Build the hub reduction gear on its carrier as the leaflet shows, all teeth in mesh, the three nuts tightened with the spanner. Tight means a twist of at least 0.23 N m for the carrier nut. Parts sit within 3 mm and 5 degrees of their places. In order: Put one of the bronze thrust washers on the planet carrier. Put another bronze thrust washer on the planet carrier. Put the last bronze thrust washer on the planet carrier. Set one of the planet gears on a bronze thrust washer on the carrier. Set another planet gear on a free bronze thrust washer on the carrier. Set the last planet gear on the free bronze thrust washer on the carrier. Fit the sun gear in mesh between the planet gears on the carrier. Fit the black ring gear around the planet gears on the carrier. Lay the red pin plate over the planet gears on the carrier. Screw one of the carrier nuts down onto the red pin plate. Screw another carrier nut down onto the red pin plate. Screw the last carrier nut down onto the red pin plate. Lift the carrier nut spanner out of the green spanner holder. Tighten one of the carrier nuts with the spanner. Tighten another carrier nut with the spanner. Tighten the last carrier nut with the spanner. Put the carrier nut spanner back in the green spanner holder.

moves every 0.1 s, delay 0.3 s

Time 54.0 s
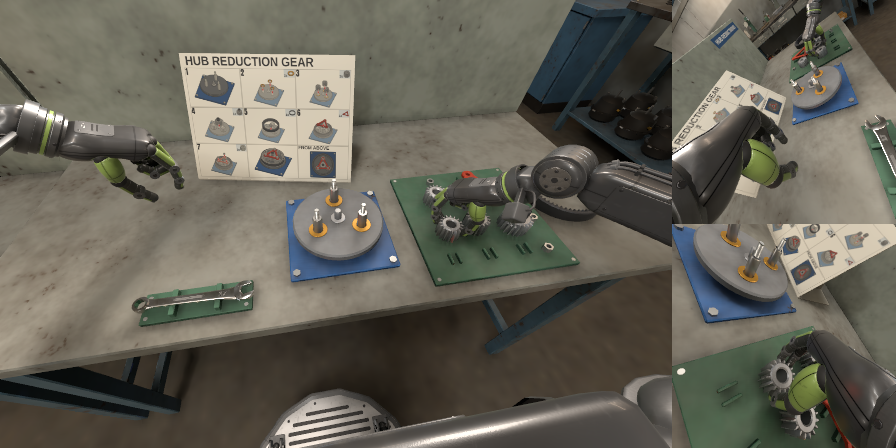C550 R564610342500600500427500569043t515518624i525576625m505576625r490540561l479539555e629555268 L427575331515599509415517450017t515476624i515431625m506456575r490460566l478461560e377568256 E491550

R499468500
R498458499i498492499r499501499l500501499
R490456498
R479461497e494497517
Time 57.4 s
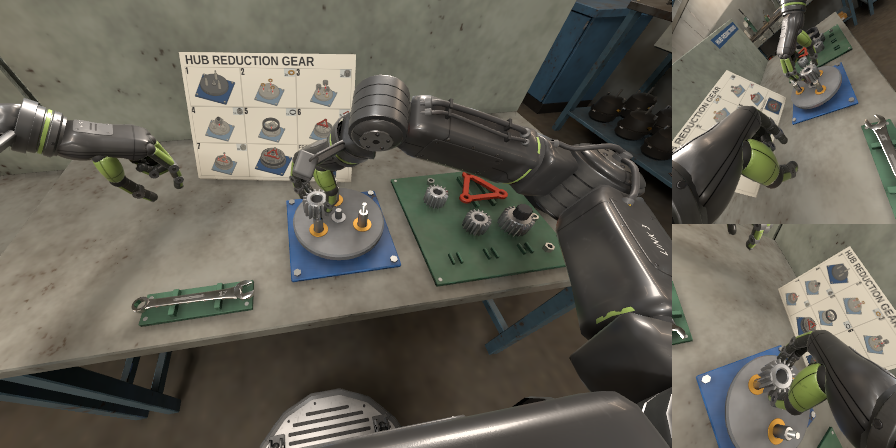C550 R492587336500600500427500569043t515518624i524575625m506577625r490543556l478542551e584558315 L427575331515598509415517450017t515476624i515431625m506456575r490460566l478461560e378567256 E491550

R501504499
R501509499
R501514499
R501514499
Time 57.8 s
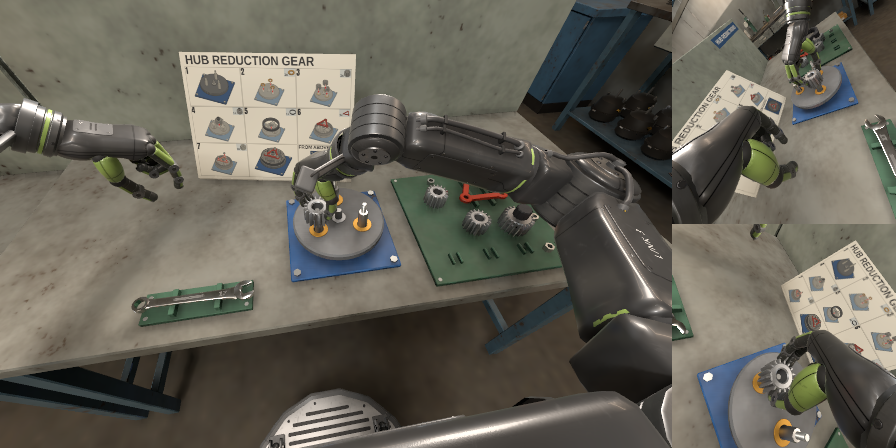C550 R492591336500600500427500569043t515518624i524575625m506577625r490543556l478542551e584561314 L427575331515598509415517450017t515476624i515431625m506456575r490460566l478461560e378567256 E491550

R501510499
R501506499
R501503499
hold
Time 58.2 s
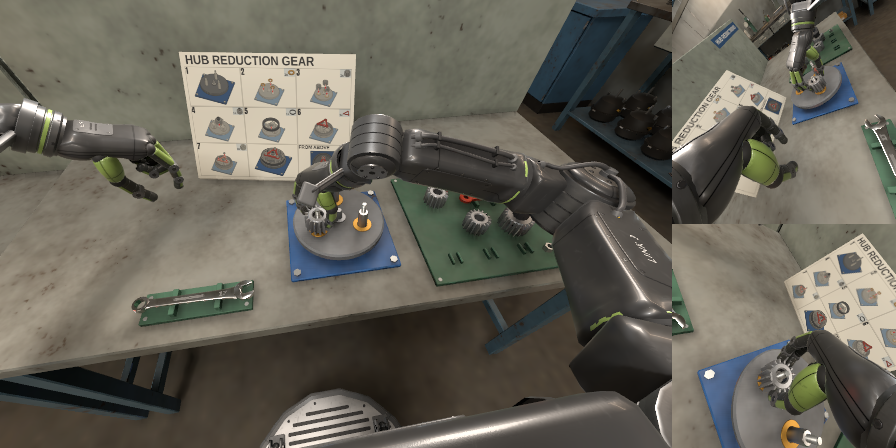C550 R492597336500600500427500569043t515518624i524575625m506577625r490543556l478542551e585564313 L427575331515598509415517450017t515476624i515431625m506456575r490460566l478461560e378567256 E491550

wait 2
R501499500t500510499i499496500m501494499
R501498500t499500500i500499500m500499500
R501497499t500498500i500502500m500502500
R501495499t500496500i500504500m500504500
R501485499t500494500i499507500m500507500r500499502l500499501
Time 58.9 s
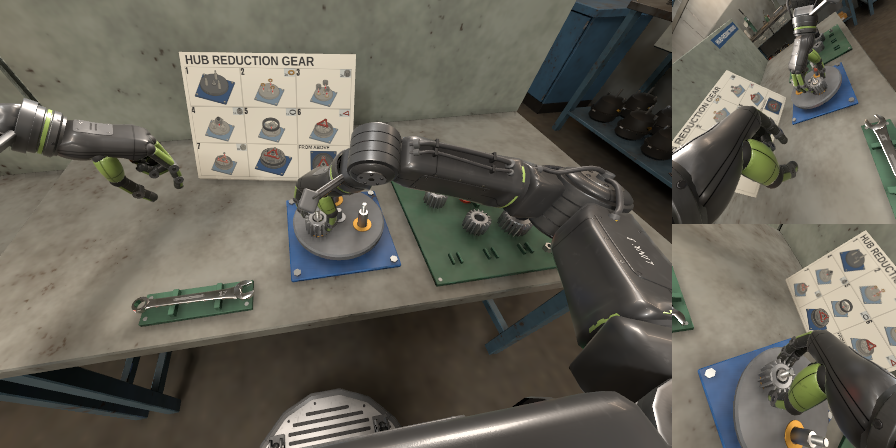C550 R492599336500600500427500569043t515517624i524575625m506577625r490543556l478542551e585565313 L427575331515598509415517450017t515476624i515431625m506456575r490460566l478461560e378567256 E491550

R502475499t500494500i499507500r500499504l501498505
R504468500t500497500i499504500m500503500l500499503e501481503
R510466503t500498500i500503500m501502500r500499506l501499505
R524476510i500502500r500499505l501499504
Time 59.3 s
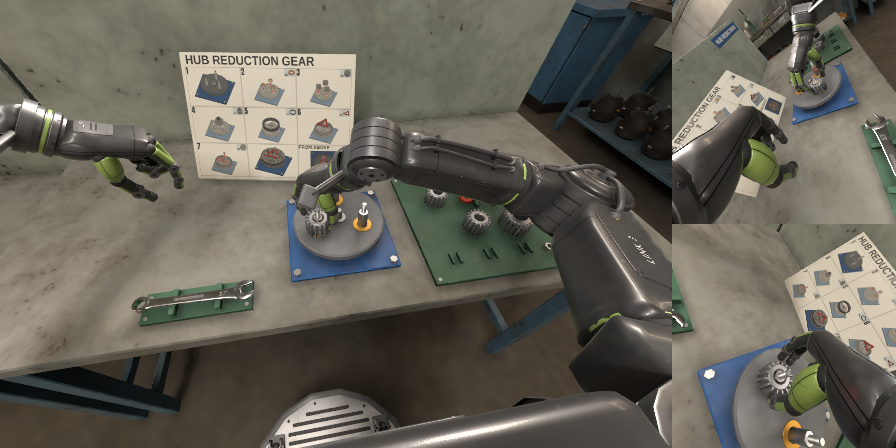C550 R492596336500600500427500569052t515513625i524579625m506581625r490542556l478542551e585564313 L427575331515598509415517450017t515476624i515431625m506456575r490460566l478461560e378567256 E491550

R539490516r500499505
R550502520500501500500r500500502l500499502
R555508522500502500500r500500502
R555511522l500500501
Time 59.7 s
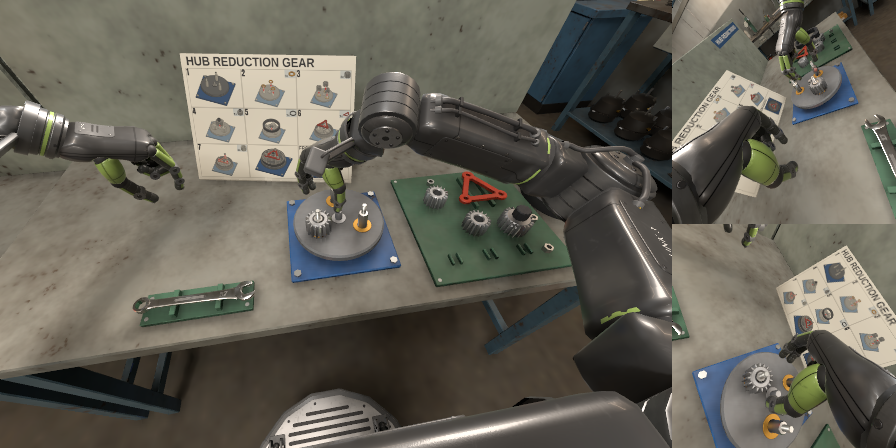C550 R497585338500600500427500569061t515509625i524584625m506585626r490541563l479540557e588558313 L427576331515598509415517450017t515476624i515431625m506456575r490460566l478461560e378568256 E491550

R555511522500501500500
R555512522500501500500
R554512522500502500500e524499476
R554512522e520496479
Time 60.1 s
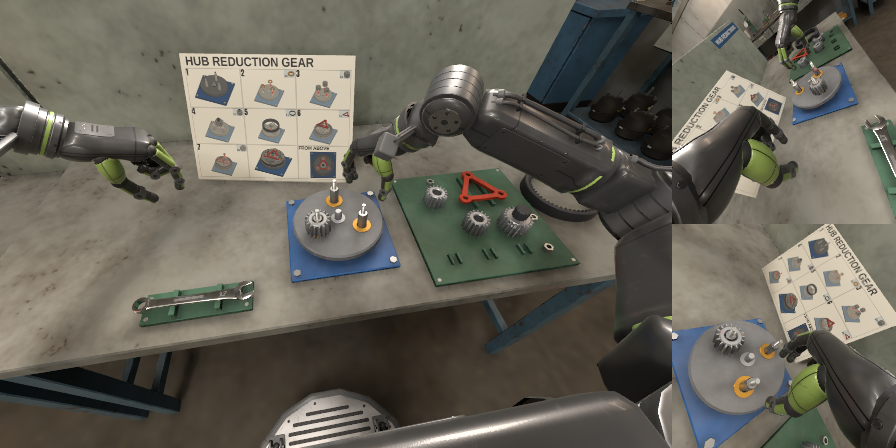C550 R516587347500600500429500570061t515509625i524585625m507585626r490541566l478539559e604559303 L427575331515598509415517450017t515476624i515431625m506456575r490460566l478461560e377568256 E491550

R554512522500501500500
R548512519500501500500
R540514516
R529516512
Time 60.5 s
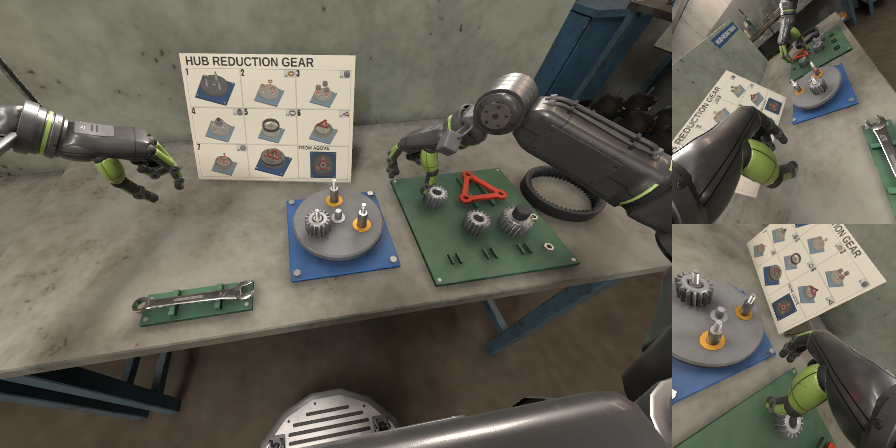C550 R539592357500600500430500571061t515508625i524585625m507585626r490541566l479539560e615559292 L427575331515598509415517450017t515476624i515431625m506456575r490460566l478461560e377568256 E491550

R518517507500501499500
R508510502
hold
hold
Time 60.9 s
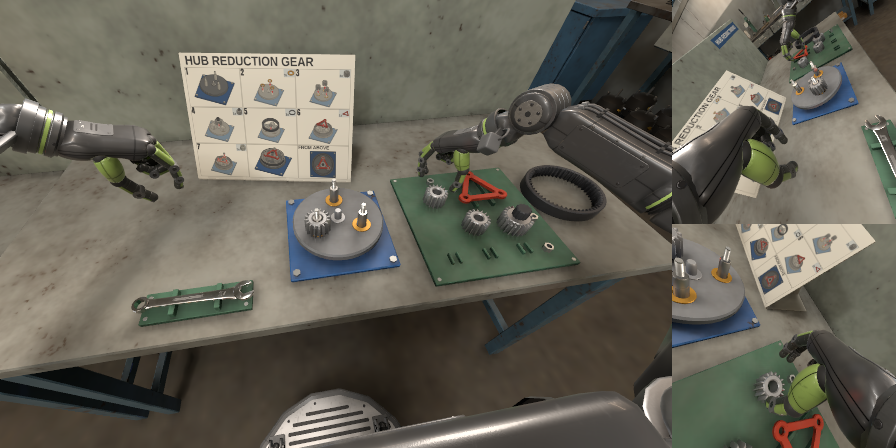C550 R560599366499600499431500572061t515508625i524585625m507585626r490541566l479539560e618560288 L427575331515598509415517450017t515476624i515431625m506456575r490460566l478461560e377568256 E491550

hold
R500499499
hold
R499499499
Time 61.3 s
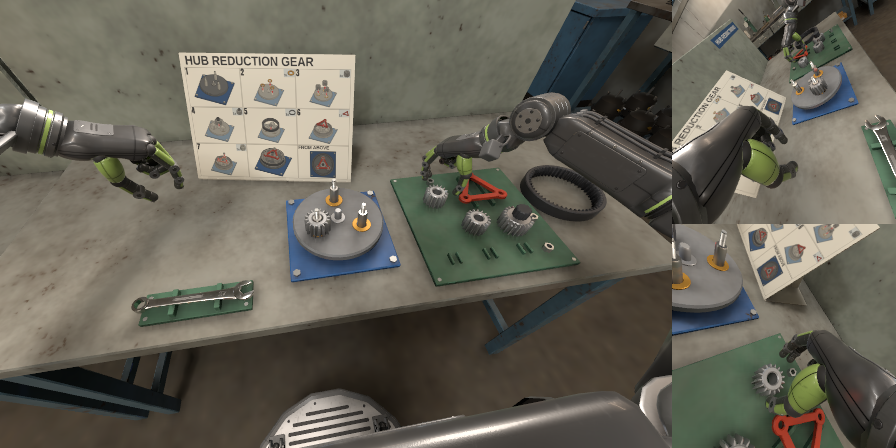C550 R562602367500600499431501573061t515508625i524585625m507585626r490541566l479539560e619560287 L427575331515598509415517450017t515476624i515431625m506456575r490460566l478461560e377568256 E491550

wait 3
R499509500
R500518500501500501500
R500519500
R501513500
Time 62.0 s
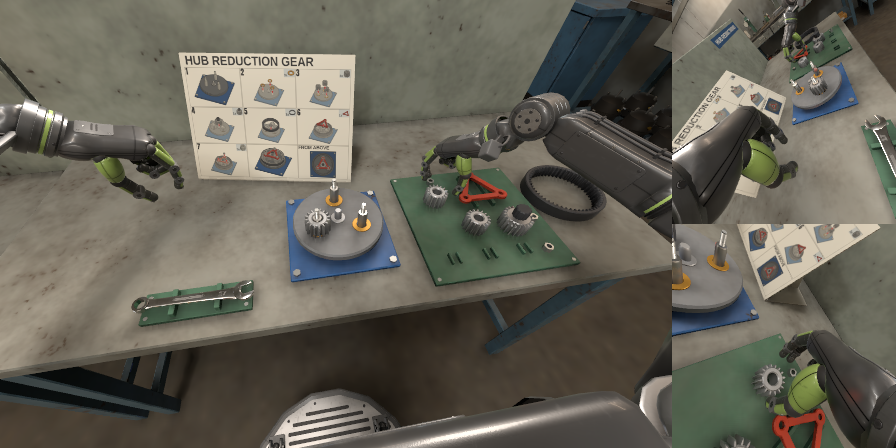C550 R562602367500600499431501573061t515508625i524585625m507585626r490541566l479539560e619560287 L427575331515599509415517450017t515476624i515431625m506456575r490460566l478461560e377568256 E491550

R500506499
hold
hold
R500499499t500505500i500495500m500495500
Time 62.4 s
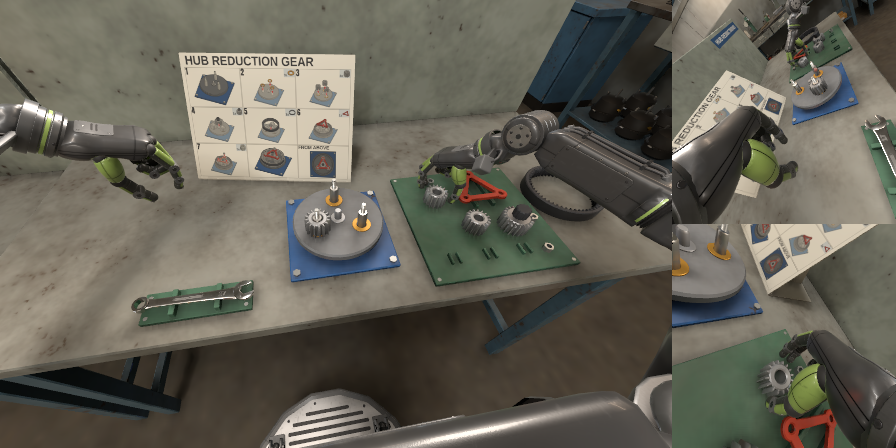C550 R562610367499600500431500573061t515508625i524585625m507585626r490541566l479539560e619563287 L427575331515599509415517450017t515476624i515431625m506456575r490460566l478461560e377568256 E491550

hold
Ri500495500m500495500
Rt500504500i500495500m500495500
Rt500504500i500495500m500495500
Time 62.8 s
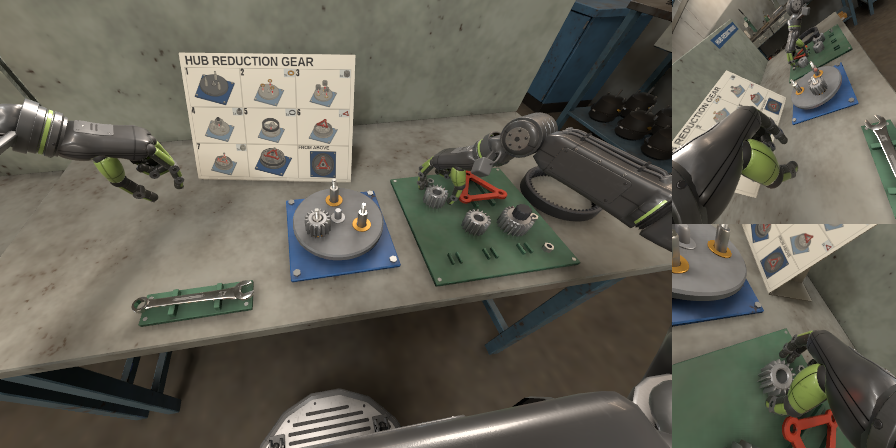C550 R562610367499600500431500573060t515509625i524584625m507585626r490541566l479539560e619563287 L427575331515598509415517450017t515476624i515431625m506456575r490460566l478461560e377568256 E491550

Rt500504500i500495500m500494500
Rt500500499i500499500m500499500
Rt501508499i500497500m500496499r500500499l500500499
Rt501516498i499494499m500493498r500500497l501500497
Rt501521497i499491499m499490497
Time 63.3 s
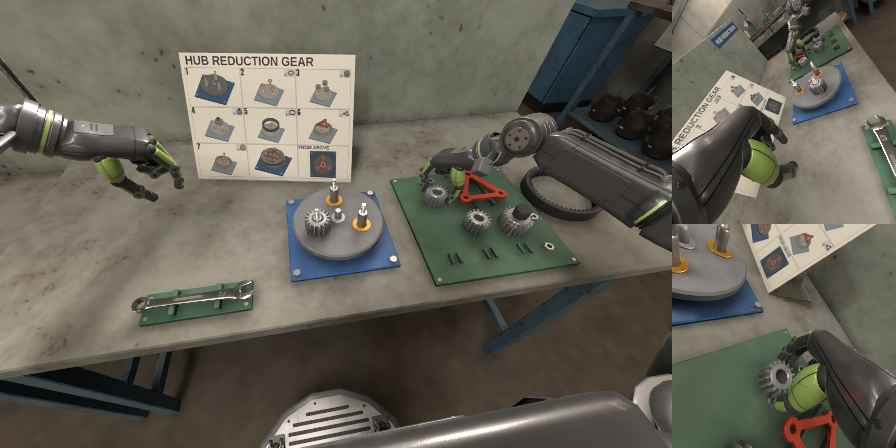C550 R562610367499600500431500573048t515515625i524577625m507578626r490541566l479539560e619563287 L427575331515599509415517450017t515476624i515431625m506456575r490460566l478461560e377568256 E491550

Rr500500497
Rt501520496i499490498m500487496r500500497l501500498
Rt501520496l500500498
Rr500500497l500500498
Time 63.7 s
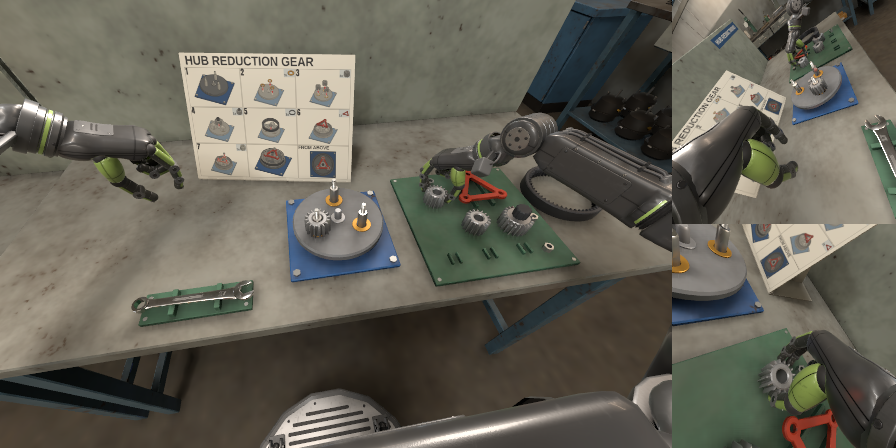C550 R562610367499600500431500573044t515517624i524575625m506577626r490541564l479539557e619563287 L427575331515599509415517450017t515476624i515431625m506456575r490460566l478461560e377568256 E491550

Rr500500497l500500498
R500497499
R500490499m500488497r500501497l500501498
R500481499
R500466499
R498456499r499501499l500501499
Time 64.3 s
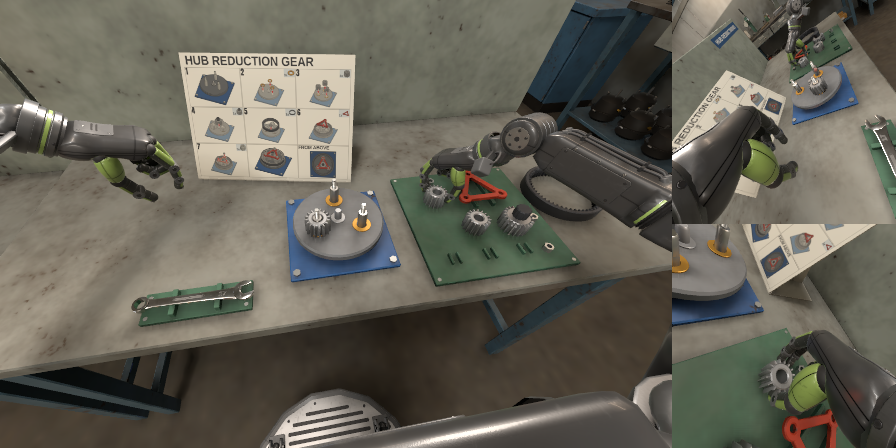C550 R562610367500600500431500573043t515517624i524574625m506577625r490540559l479539554e619563287 L427575331515599509415517450017t515476624i515431625m506456575r490460566l478461560e377568256 E491550

R488454498
R474461495e491490514
R457469493r500501499l500501499e484491522
R444479492500499500500e478496526
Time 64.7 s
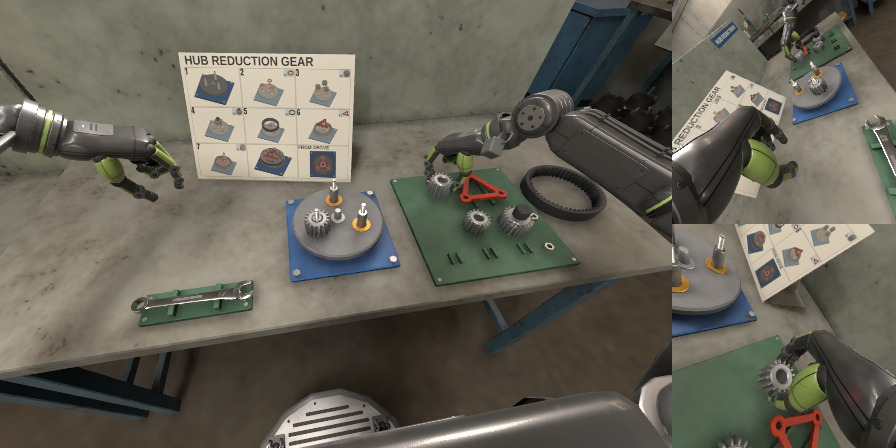C550 R561598367499600500431499573043t515517624i524574625m506577625r490541557l479540552e619560287 L427575331515599509415517450017t515476624i515431625m506456575r490460566l478461560e377568256 E491550

R438485490500498500500e473497529
R436485490500498500500
R438487490
R438487490
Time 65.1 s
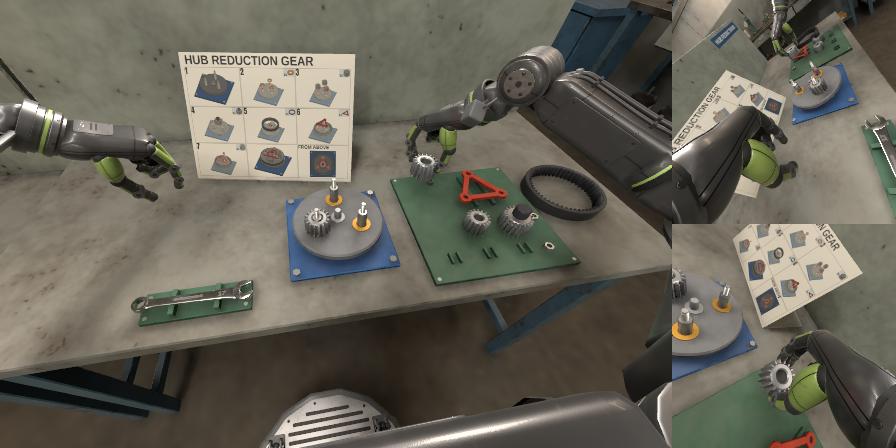C550 R548586365499600500431500573043t515517624i524574625m506577625r490542556l478542551e612556295 L427575331515599509415517450017t515476624i515431625m506456575r490460566l478461560e377567256 E491550

R442491491501499500500
R448495492500498500500
R461502493
R476508495
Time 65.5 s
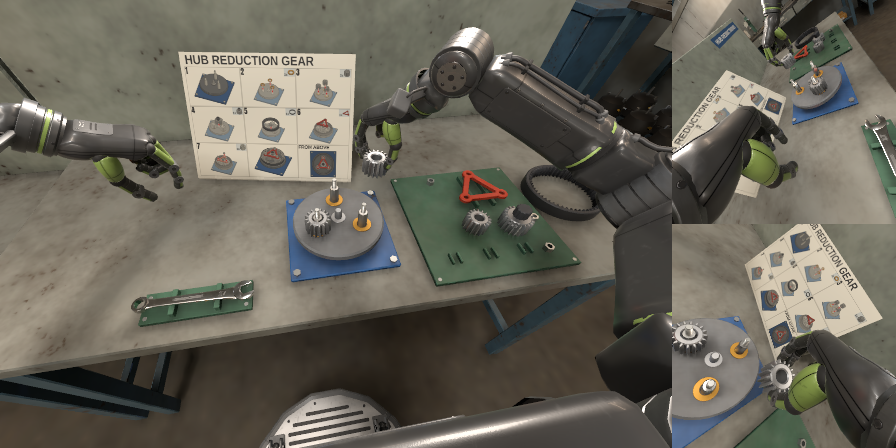C550 R517580361500600500430500571043t515517624i524574625m506577625r490543556l478542551e598555308 L427575331515599509415517450017t515476624i515431625m506456575r490460566l478461560e377567256 E491550

R490507497501500501500e495501502
hold
hold
hold
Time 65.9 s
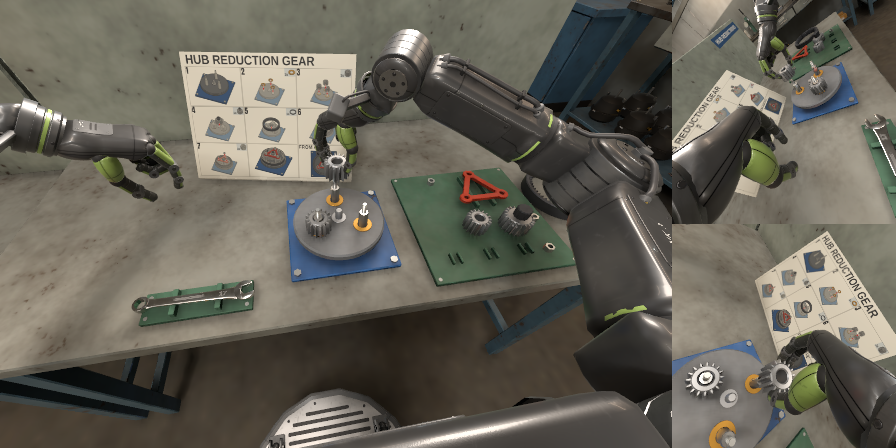C550 R500582358500600499428501570043t515517624i524574625m506577625r490543556l478542551e586555314 L427575331515598509415517450017t515476624i515431625m506456575r490460566l478461560e378567255 E491550

hold
hold
hold
R502498500
hold
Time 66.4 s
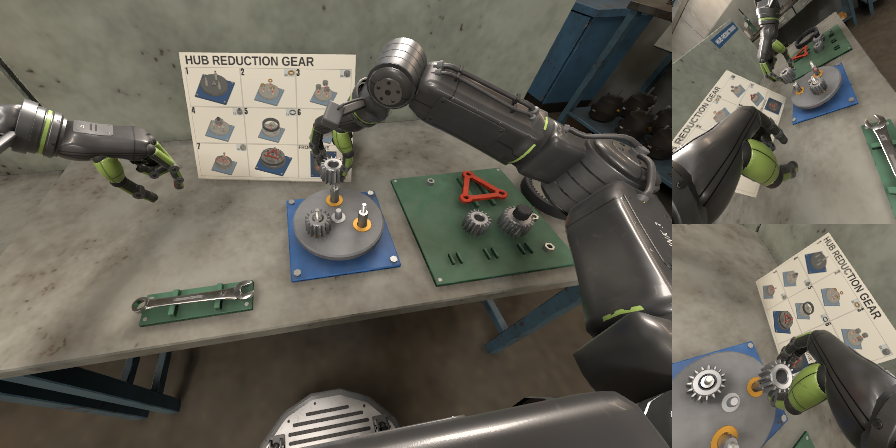C550 R499583358499600500428499570043t515517624i524574625m506577625r490543556l478542551e586555314 L427575331515598509415517450017t515476624i515431625m506456575r490460566l478461560e378568255 E491550

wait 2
R502500498500499500500
R502504498499498499500
R502511498
R501517499500499500500
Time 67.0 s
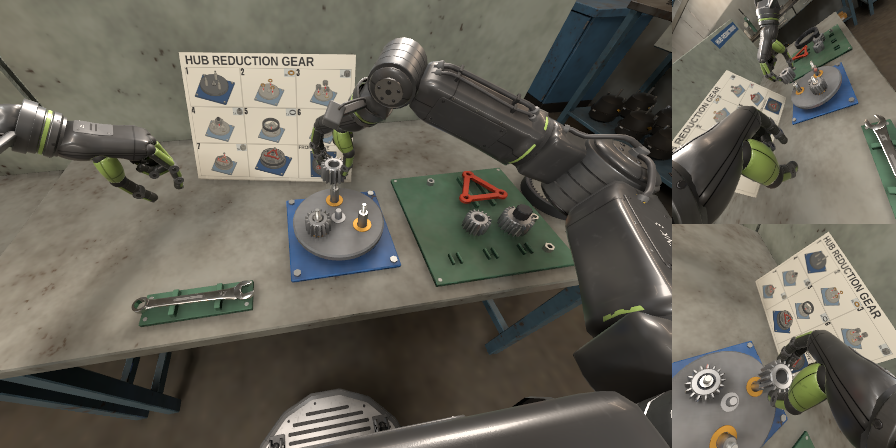C550 R499583358499600500428499570043t515517624i524574625m506577625r490543556l478542551e586555314 L427575331515598509415517450017t515476624i515431625m506456575r490460566l478461560e378568255 E491550

R501514499
R501507499
R501504499
R500505499
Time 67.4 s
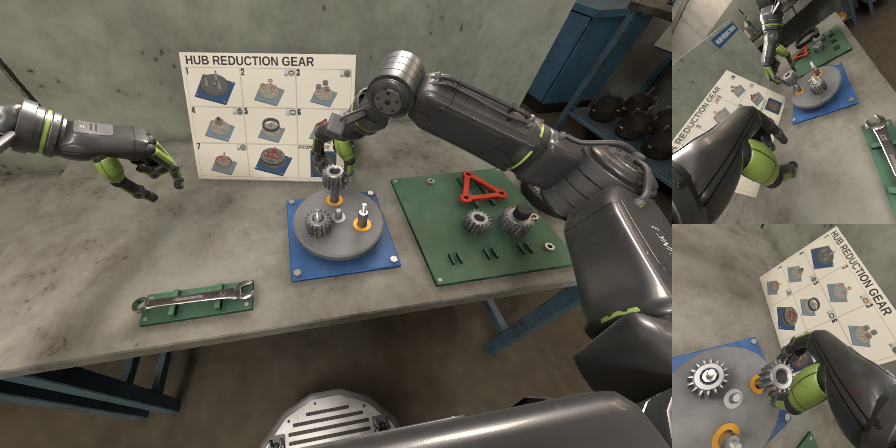C550 R500587358500600499427501568043t515517624i524574625m506577625r490543556l478542551e586558314 L427575331515598509415517450017t515476624i515431625m506456575r490460566l478461560e378568255 E491550

R500509499
R500513499
R501513499
R501510499
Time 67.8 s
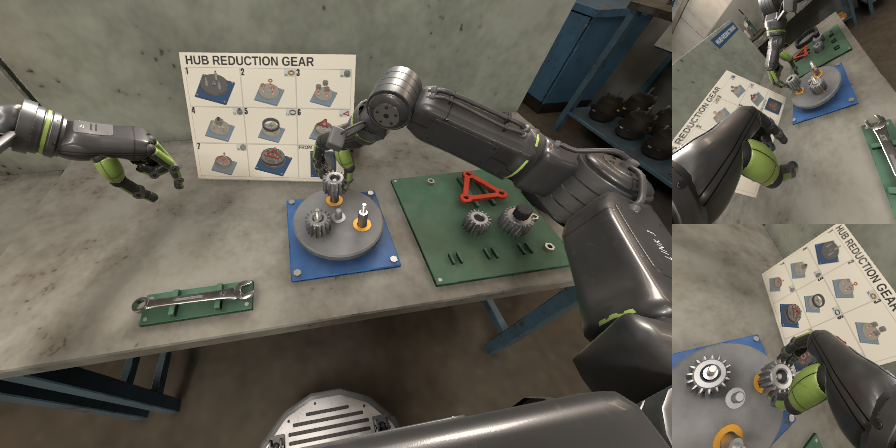C550 R500592358500600499427500568043t515517624i524574625m506577625r490543556l478542551e587560313 L427575331515598509415517450017t515476624i515431625m506456575r490460566l478461560e378568255 E491550

R501506499
R501504499
hold
hold
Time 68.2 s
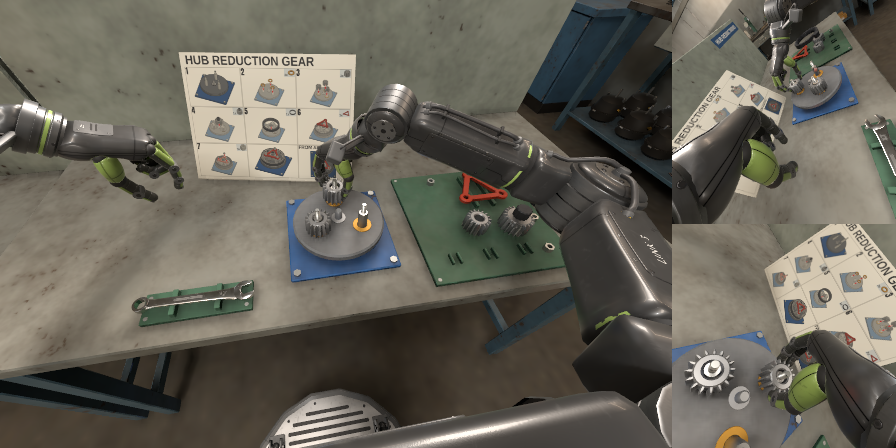C550 R500598358500600499427500568043t515517624i524574625m506577625r490543556l478542551e587563312 L427575331515598509415517450017t515476624i515431625m506456575r490460566l478461560e378568255 E491550

R501499499t500516497i498494499m500491498
R501498499t500505500i499498500m500497500
Rt500499500i500501500m500501500
R501495499t500497500i501503500m500503500
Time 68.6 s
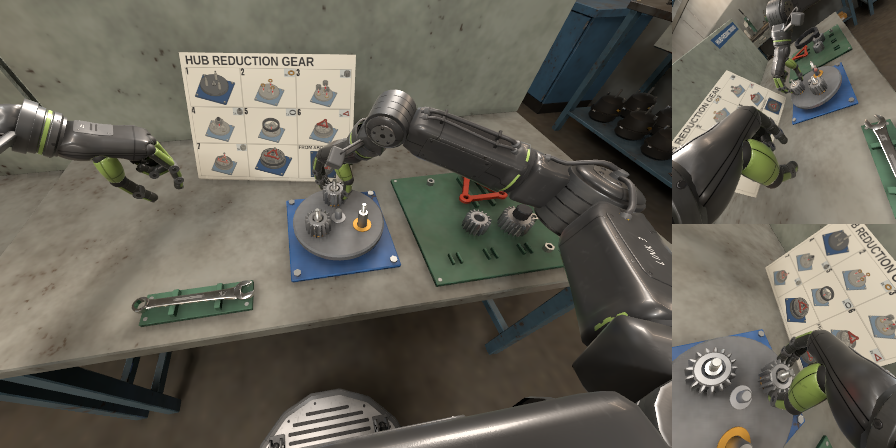C550 R500599358500600499427500568043t515517624i524574625m506577625r490543556l478542551e587564312 L427575331515598509415517450017t515476624i515431625m506456575r490460566l478461560e378568256 E491550

R501485499t500495500i500505500m500505500
R502473499t500494500i500508500m500507500r500500503l500498504
R505466498m500504500r500499504l500499503
R512466497t500496500i500506500m500503500r500498507l501498506
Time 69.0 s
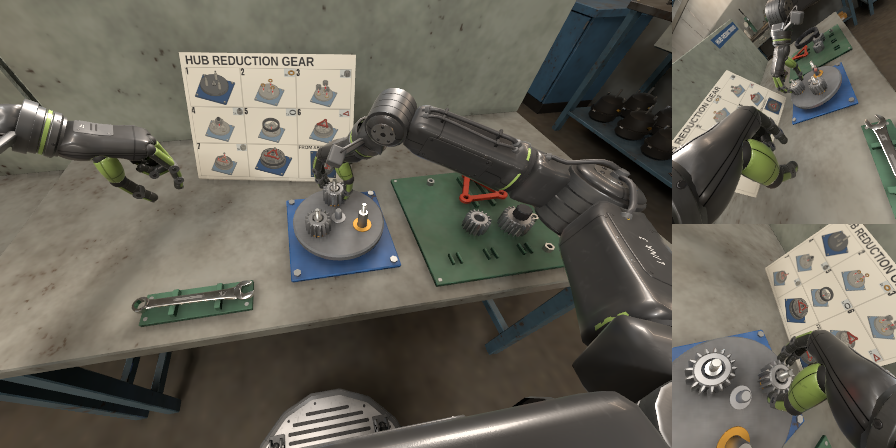C550 R500598358500600499427500568048t515514625i524576625m506579626r490543556l478542551e587563312 L427575331515598509415517450017t515476624i515431625m506456575r490460566l478461560e378568256 E491550

R530478494t500498500l501500503
R547492492500501500500r500501503l500500503e538494480
R558503491r500500502l500500502
R562508490499501500500r500500502
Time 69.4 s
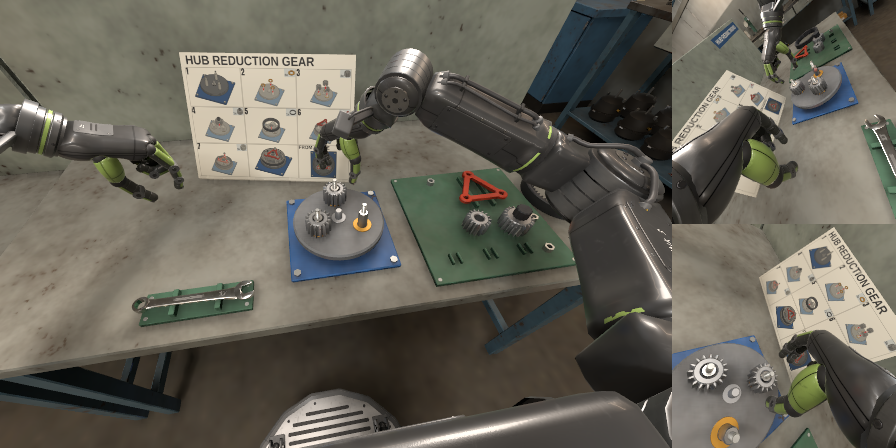C550 R503585357500600500427500568061t515509625i524584625m506585626r490541562l478540556e588558313 L427575331515598509415517450017t515476624i515431625m506456575r490460566l478461560e378568256 E491550

R561511490499501500500r500499502
R561511490500501500500l500500501
R560511490500501500500
R561511490r500500501
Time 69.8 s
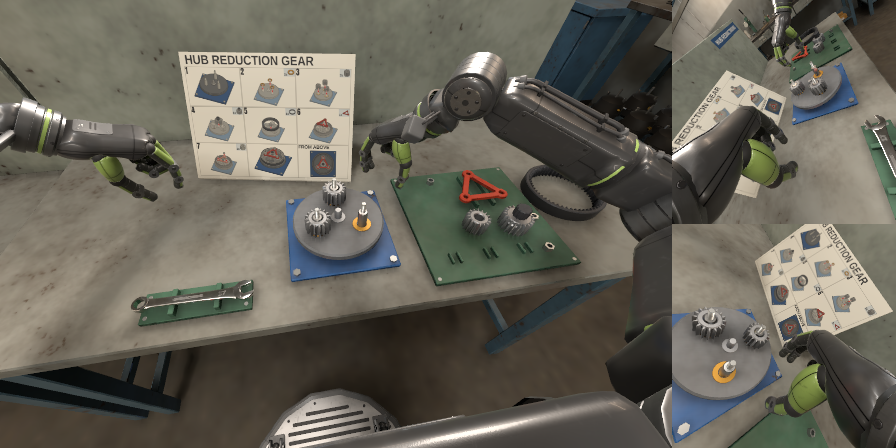C550 R528586354500600499428500569062t515508625i524585625m506585626r490541565l478540558e606557302 L427574331515598509415517450017t515476624i515431625m506456575r490460566l478461560e377567256 E491550

R561511490499501500500l501499501
R560511490
R554512491500501500500
R546514492
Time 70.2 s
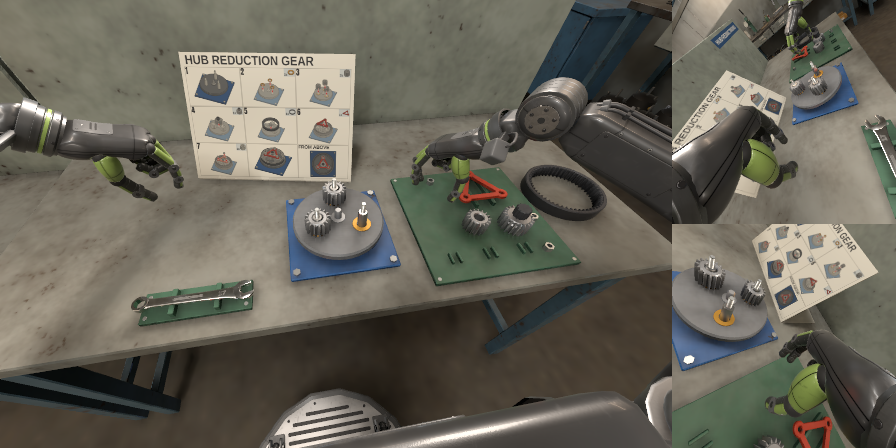C550 R555591350500600500429500570062t515508625i524585625m506585626r490541566l478540559e622556283 L427575331515598509415517450017t515476624i515431625m506456575r490460566l478461560e377567256 E491550

R533517494500501499500
R521517496
R509510498
hold
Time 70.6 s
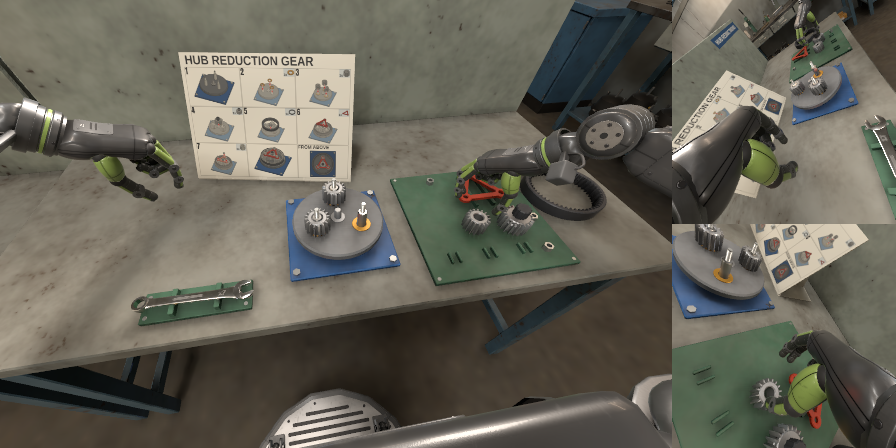C550 R577598347500600499430500571062t515508625i524585625m506585626r490540566l479539560e630552267 L427575331515598509415517450017t515476624i515431625m506456575r490460566l478461560e377568256 E491550

hold
hold
hold
hold
R499499499
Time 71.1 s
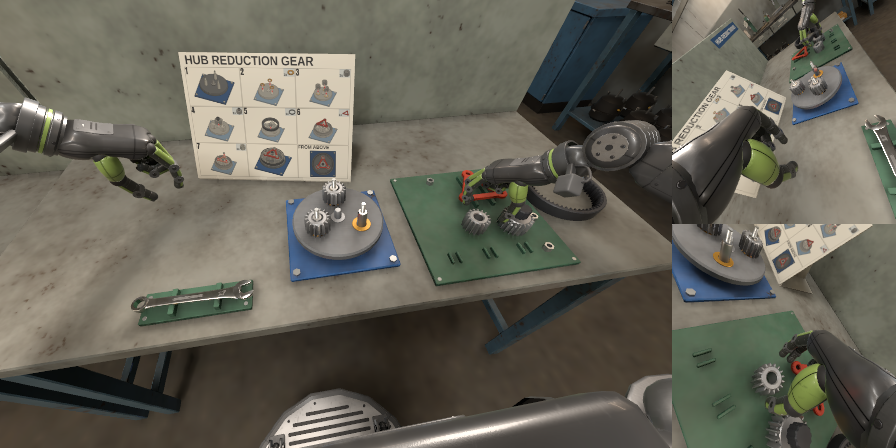C550 R581602346500600499430501572062t515508625i524585625m506585626r490540566l479539560e631551264 L427575331515599509415517450017t515476624i515431625m506456575r490460566l478461560e377567256 E491550

R498499499
hold
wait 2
R500509499
R500518500501501500500
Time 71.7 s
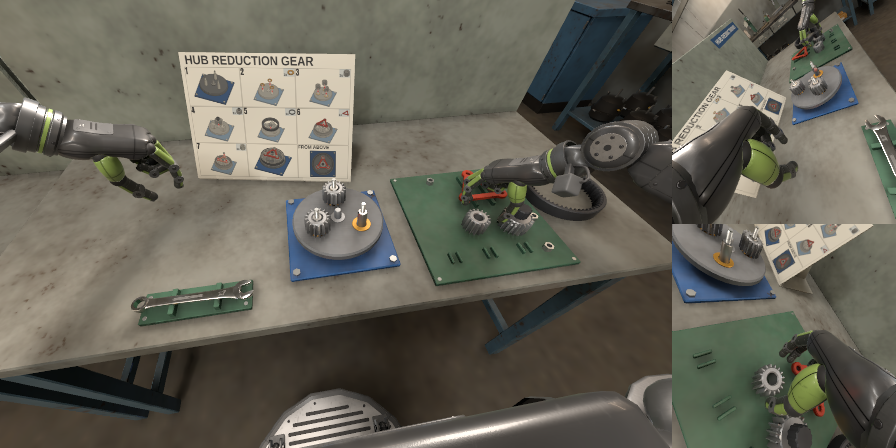C550 R580602346500600499430501572062t515508625i524585625m506585626r490540566l479539560e631551264 L427575331515599509415517450017t515476624i515431625m506456575r490460566l478461560e377567256 E491550

R500519500
R500514499
R500507498
hold
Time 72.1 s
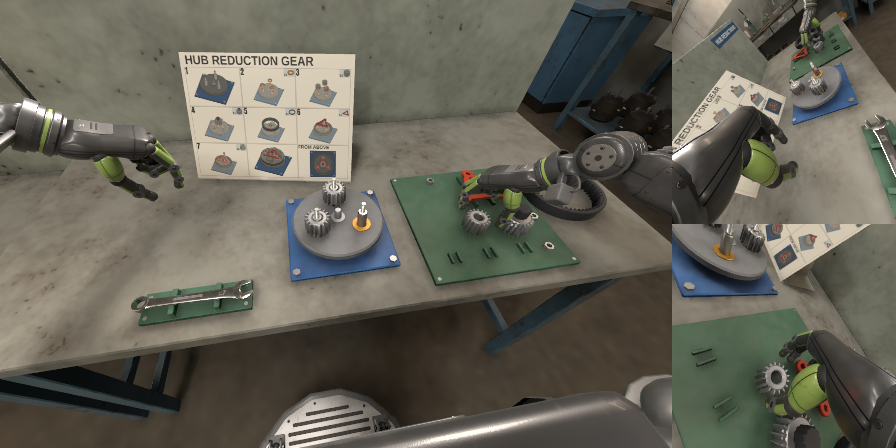C550 R580607347500600500431500572062t515508625i524585625m506585626r490540566l479539560e631551264 L427575331515599509415517450017t515476624i515431625m506456575r490460566l478461560e377567256 E491550

R500499499
Rt500504500i500494500m500495500
hold
Rt500504500m500495500
Rt500504499i500495500m500494499
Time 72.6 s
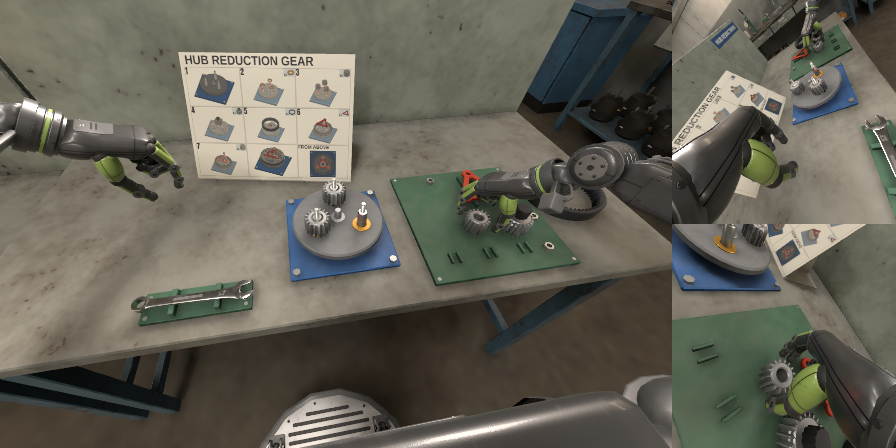C550 R580610347500600500431500572062t515508625i524585625m506585626r490540566l479539560e631552264 L427575331515599509415517450017t515476624i515431625m506456575r490460566l478461560e377568256 E491550

Ri500495500m500494499
Rt500504500i500495500m500498500
Rt500504500i499501500m500501500
Rt500505500i499498500m500498500r500500499
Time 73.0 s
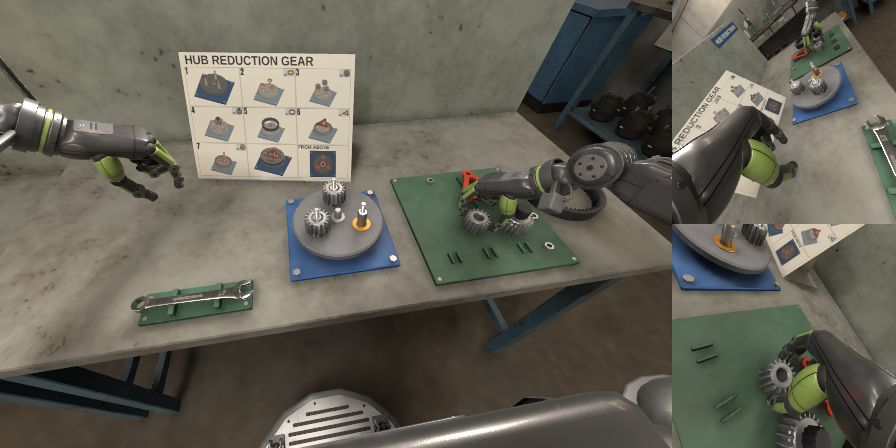C550 R580610347500600500431500572052t515513625i524579625m506579626r490540566l479539560e631552264 L427575331515599509415517450017t515476624i515431625m506456575r490460566l478461560e377567256 E491550

Rt501512498i499494499m500493498r500500497l500500498
Rt501518497i499489498m500489497
Rt501519497i499489498r500500497l501500497
Rt501520497i499488499m500489498r500500497l501501497
Rr500500497
Rr500500497l500500498
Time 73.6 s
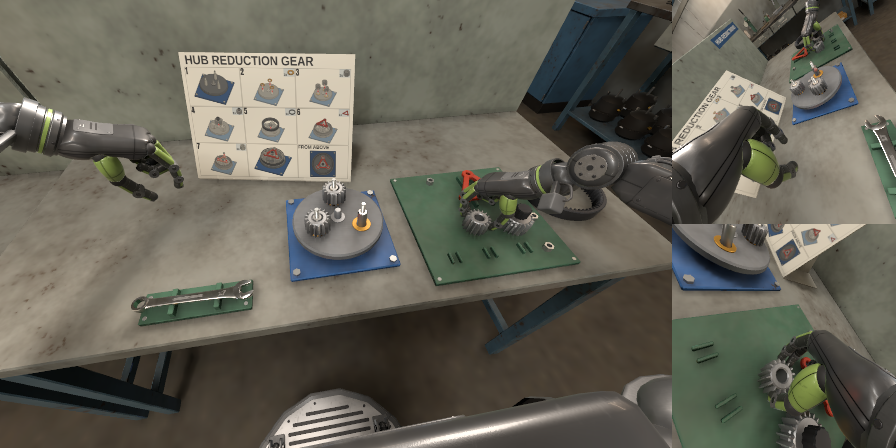C550 R580610347500600500431500572044t515517624i524576625m506576625r490540564l479539558e631552264 L427575331515599509415517450017t515476624i515431625m506456575r490460566l478461560e377567256 E491550

Rr500500497l500500498
R499497499
R499491499t501520496r500501497l500501498
R499483499
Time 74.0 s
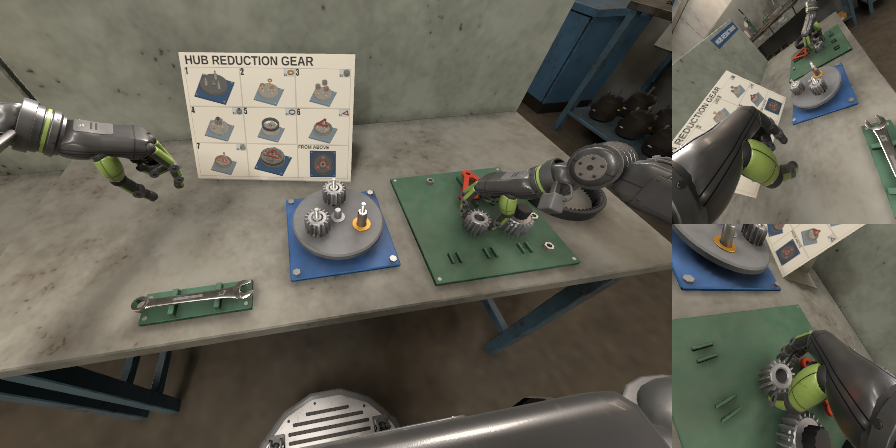C550 R580610347500600500431500572042t515517624i525575626m505575625r490540560l479539555e631552264 L427575331515599509415517450017t515476624i515431625m506456575r490460566l478461560e377568256 E491550

R500471499
R499462499r499501499l500501498
R494458498
R485459498
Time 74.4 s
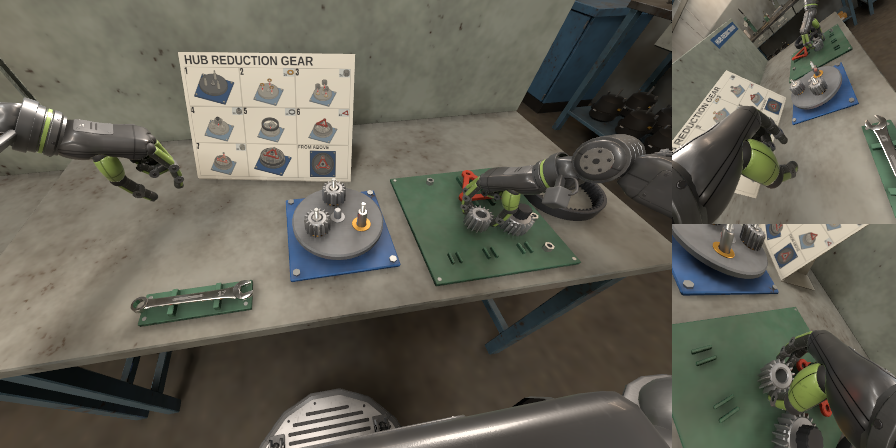C550 R580607346500600500431500572042t515517624i525575626m505574625r490541558l479540553e631551263 L427575331515599508415517450017t515476624i515431625m506456575r490460566l478461560e377567256 E491550

R469467497500499500500i497490498r500501499e496501516
R453476495e492502524
R444483494499499500500
R443487494
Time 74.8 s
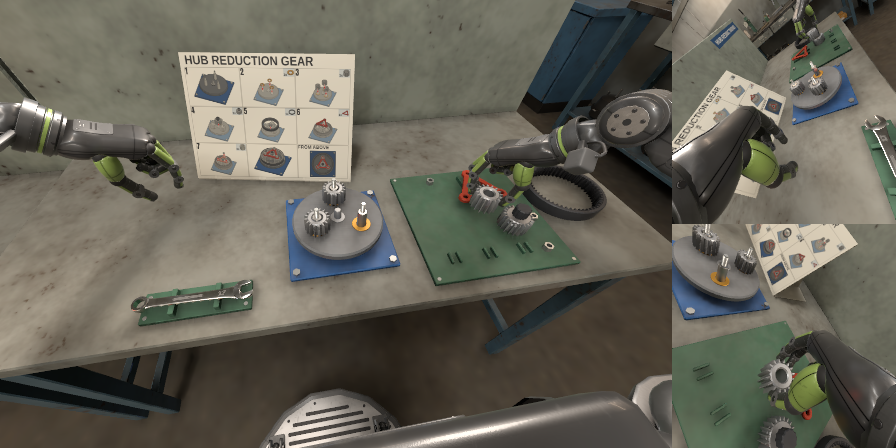C550 R576589346500600500431500572042t515517624i525575626m505574625r490542557l478541551e631550265 L427575331515599509415517450017t515476624i515431625m506456575r490460566l478461560e377568256 E491550

R443488494500499500500
R442488493
R442488493501499501500e471502541
R444490494e469500539
